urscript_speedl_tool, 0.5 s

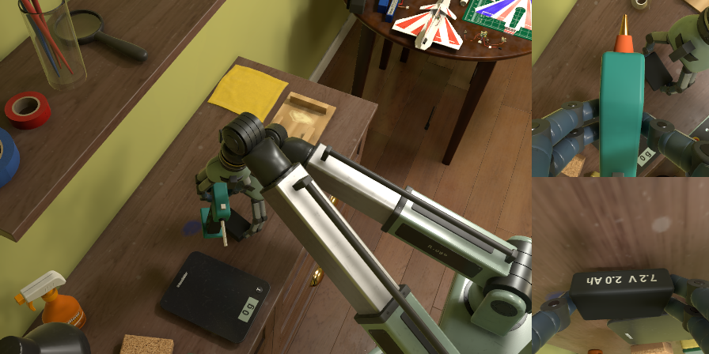R -55 1258 809, -36 85 -39, 75 1 -66, 75, tips 0 -45 145, 12 47 146, -12 47 147. L -83 1035 738, -23 96 16, 96 20 20, 25, tips 0 21 145, 12 -21 146, -12 -21 146. Camera 1299, 1 80 60, 100 -2 0

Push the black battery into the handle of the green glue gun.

speedl(in_tool([-0.054, 0.027, -0.030, 0.50, -0.11, 0.36]), a=5) # right
rq_move(133) # right
set_thumb([0.000, 0.000, 0.000]) # right
set_index([0.000, 0.000, 0.000]) # right
set_middle([0.000, 0.000, 0.000]) # right
speedl(in_tool([-0.001, 0.001, -0.001, 0.00, 0.00, 0.00]), a=5) # left
rq_move(234) # left
set_thumb([0.000, 0.000, 0.000]) # left
set_index([0.000, 0.000, 0.000]) # left
set_middle([0.000, 0.000, 0.000]) # left
